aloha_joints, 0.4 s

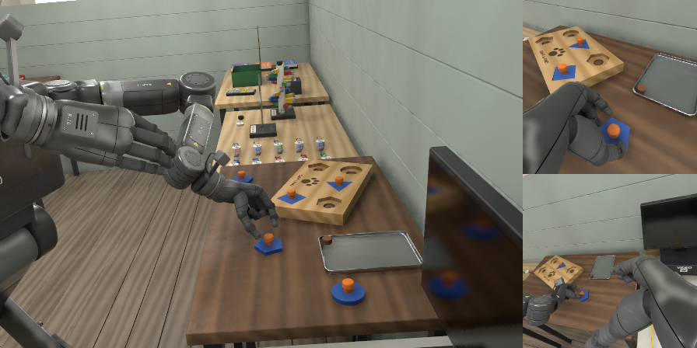R joints 73 44 -32 106 -85 77 -123, 460 -101 1174, -24 74 -63, 96 29 -2, 96, tips 15 -12 123, 21 106 124, 4 106 125, -13 107 122, -28 104 102. L joints 89 45 -107 116 32 -92 162, 524 225 874, 52 -19 -83, -33 -94 0, 28, tips 15 -17 124, 15 -77 126, 6 -44 74, -10 -40 66, -22 -39 60. Torso joints 266. Camera 878 -621 1377, -36 85 -38, 93 35 -8
[1.551, 0.779, -1.862, 2.024, 0.564, -1.599, 2.828, 0.30, 0.015, -0.017, 0.124, 0.015, -0.077, 0.126, 0.006, -0.044, 0.074, -0.010, -0.040, 0.066, -0.022, -0.039, 0.060, 1.282, 0.768, -0.564, 1.855, -1.490, 1.342, -2.140, 1.00, 0.015, -0.012, 0.123, 0.021, 0.106, 0.124, 0.004, 0.106, 0.125, -0.013, 0.107, 0.122, -0.028, 0.104, 0.102, 0.266]

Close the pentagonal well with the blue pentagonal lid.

[1.484, 0.783, -1.842, 1.994, 0.509, -1.578, 2.822, 0.19, 0.015, -0.026, 0.124, 0.015, -0.068, 0.126, 0.006, -0.044, 0.073, -0.010, -0.041, 0.066, -0.021, -0.039, 0.060, 1.287, 0.767, -0.564, 1.853, -1.489, 1.344, -2.138, 1.00, 0.015, -0.012, 0.123, 0.021, 0.106, 0.124, 0.004, 0.106, 0.125, -0.013, 0.107, 0.122, -0.028, 0.104, 0.102, 0.265]
